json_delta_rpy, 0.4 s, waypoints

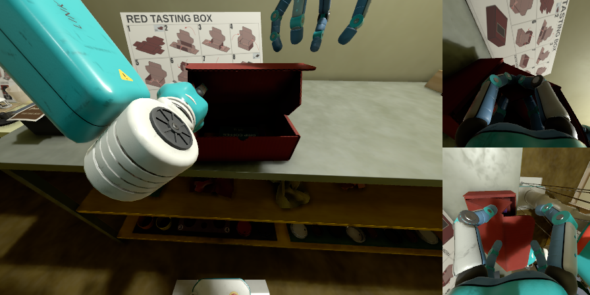R 450 -139 235, -31 0 -95, -69 68 23, 82, tips 0 -48 123, 48 0 123, 0 48 123, -47 0 123. L 462 63 132, 98 -1 -21, 17 63 76, 2, tips 0 7 122, 7 0 121, 0 -8 124, -8 0 121. Base. Head 0 43. Camera 159 0 270, 73 0 -68, 0 -100 0

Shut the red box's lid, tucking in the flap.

{"right": {"position": {"x": 3.3, "y": 49.0, "z": -14.7}, "rotation": {"roll": -1.9, "pitch": 6.1, "yaw": -1.7}, "grip": 0.66, "thumb": {"thumb_x": 0.0, "thumb_y": -0.3, "thumb_z": 0.0}, "index": {"index_x": 0.5, "index_y": 0.0, "index_z": 0.0}, "middle": {"middle_x": 0.0, "middle_y": 0.5, "middle_z": 0.0}, "ring": {"ring_x": -0.5, "ring_y": 0.0, "ring_z": 0.0}}, "left": {"position": {"x": 0.0, "y": 0.2, "z": -0.7}, "rotation": {"roll": 0.2, "pitch": 0.1, "yaw": 0.1}, "grip": 0.00, "thumb": {"thumb_x": 1.0, "thumb_y": -18.0, "thumb_z": -12.1}, "index": {"index_x": -22.0, "index_y": 4.0, "index_z": -17.0}, "middle": {"middle_x": 3.0, "middle_y": 21.0, "middle_z": -13.0}, "ring": {"ring_x": 16.0, "ring_y": 5.0, "ring_z": -10.0}}}
